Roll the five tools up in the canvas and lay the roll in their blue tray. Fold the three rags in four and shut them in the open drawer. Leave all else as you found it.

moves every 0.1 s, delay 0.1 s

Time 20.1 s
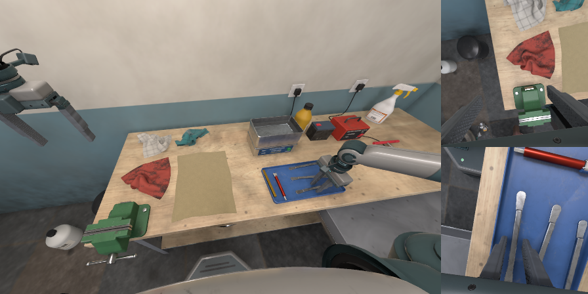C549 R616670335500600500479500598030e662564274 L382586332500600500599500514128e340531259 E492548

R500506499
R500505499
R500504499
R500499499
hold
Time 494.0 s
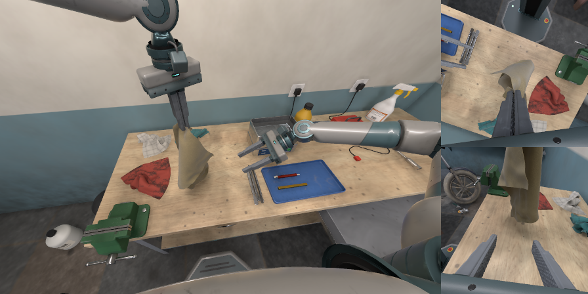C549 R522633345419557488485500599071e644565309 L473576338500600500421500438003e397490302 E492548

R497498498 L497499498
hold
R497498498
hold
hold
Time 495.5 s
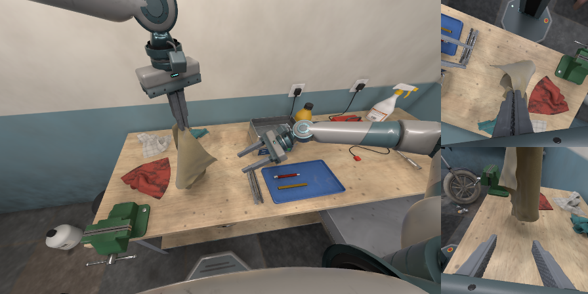C549 R521633345419557488485500599071e643564309 L472576337500600500421500438003e397490302 E492548

hold
hold
hold
hold
hold
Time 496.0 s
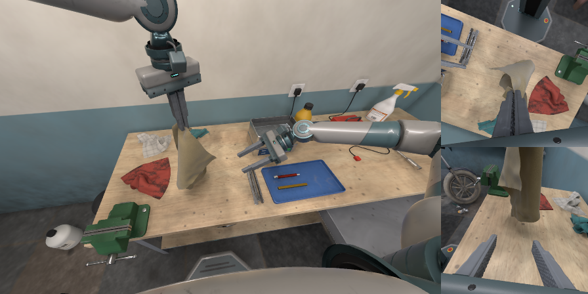C549 R521633345419557488485500599071e643564309 L472576337500600500421500438003e397490302 E492548

hold
hold
hold
hold
hold
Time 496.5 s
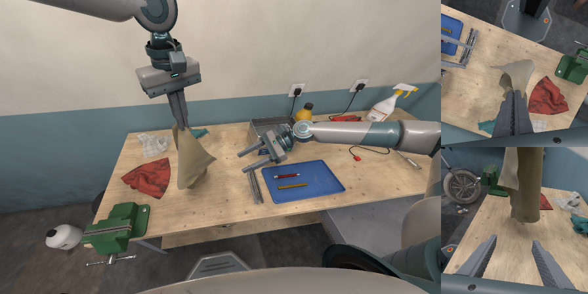C549 R521633345419557488485500599071e643564309 L472576337500600500421500438003e397490302 E492548

hold
hold
hold
hold
hold
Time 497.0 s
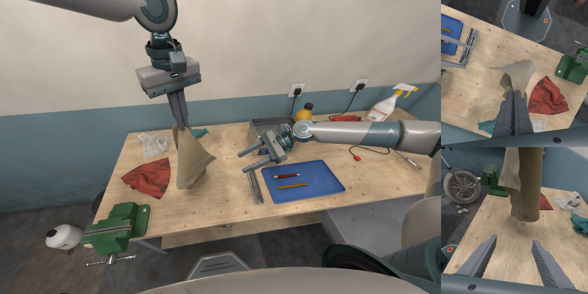C549 R521633345419557488485500599071e643564309 L472576337500600500421500438003e397490302 E492548

hold
R498498498500500500496
R494490498499497502500
R489481498499494503496
R483470498498489505500
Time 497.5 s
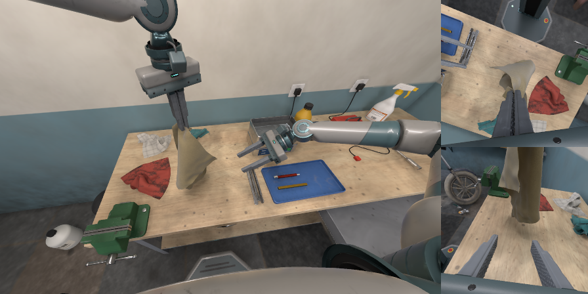C549 R521631344418556486484500599063e643565309 L472576337500600500421500438003e397490302 E492548

R480464498498487507497
R476460498498486508500e480500523
R475461497498486508496
R473465496498487507500
R472472495498490506495
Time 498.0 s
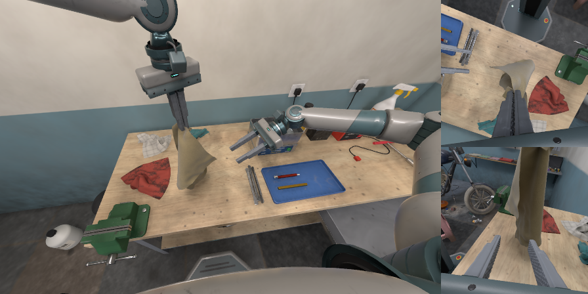C549 R513618344417548472468500595056e637565316 L472577337500600500421500438003e397490302 E492548

R469483494499494504500
R467494491500497502495e478502520
R464505486e478503519
R463511482500500500495
R465513482
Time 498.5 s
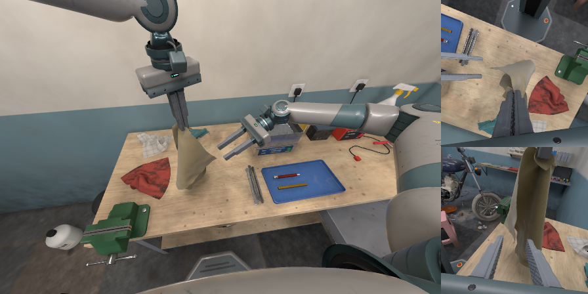C549 R501612342418544463459500591046e628565325 L472576337500600500421500438003e397490302 E492548

R470512484500500500500
R481507489
hold
R497500497
hold
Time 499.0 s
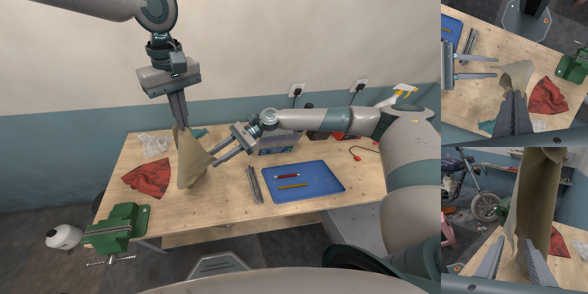C549 R490617336418543463459500591041e622568330 L472577337500600500421500438003e397490302 E492548

hold
hold
hold
hold
hold
hold
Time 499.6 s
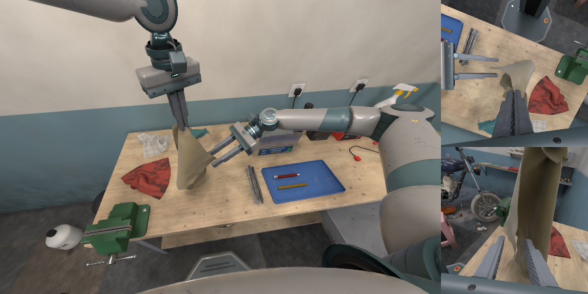C549 R490617336418543463459500591041e622568330 L472577337500600500421500438003e397490302 E492548

hold
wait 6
R499499499500500500460
hold
hold
hold
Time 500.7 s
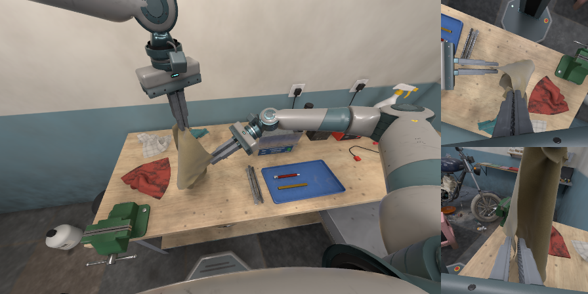C549 R490617336418543463459500591002e622568330 L472577337500600500421500438003e397490302 E492548

hold
hold
hold
hold
hold
